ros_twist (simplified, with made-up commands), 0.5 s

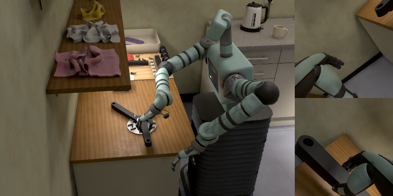R 505 183 94, 1 2 -100, 100 3 1, 28, tips 12 18 104, 18 59 105, 4 60 105. L 359 471 105, 0 0 -100, -99 -17 0, 81, tips 13 10 103, 18 -89 104, 3 -89 105. Base. Camera 629 1486 1123, -9 -84 -54, -99 11 0

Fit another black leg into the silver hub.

right_twist: {linear: {x: -0.001, y: 0.000, z: -0.023}, angular: {x: 0.02, y: 0.00, z: -0.02}}
right_gripper: {position: 0.014}
right_thumb: {thumb_x: 0.000, thumb_y: 0.000, thumb_z: 0.000}
right_index: {index_x: 0.000, index_y: 0.000, index_z: 0.000}
right_middle: {middle_x: 0.000, middle_y: 0.000, middle_z: 0.000}
left_twist: {linear: {x: 0.000, y: 0.000, z: 0.000}, angular: {x: 0.00, y: 0.00, z: 0.00}}
left_gripper: {position: 0.081}
left_thumb: {thumb_x: 0.000, thumb_y: 0.000, thumb_z: 0.000}
left_index: {index_x: 0.000, index_y: 0.000, index_z: 0.000}
left_middle: {middle_x: 0.000, middle_y: 0.000, middle_z: 0.000}
cmd_vel: {linear: {x: 0.000, y: 0.000}, angular: {z: 0.000}}
